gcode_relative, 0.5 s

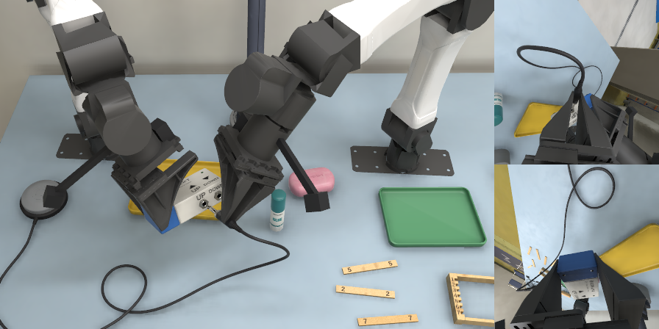R 320 -135 998, 15 41 -90, -69 -61 -39, 60. L 340 -15 1037, 34 -53 -78, 27 -74 62, 11. Camera 725 35 1606, -64 -4 -76, -6 100 0

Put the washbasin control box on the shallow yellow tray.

T1 G91 G1 X0.0 Y0.0 Z0.0 A0.0 B0.0 C0.0 S49.6
T2 G91 G1 X-7.9 Y-6.1 Z-5.8 A-0.4 B1.0 C-0.2 S1.3
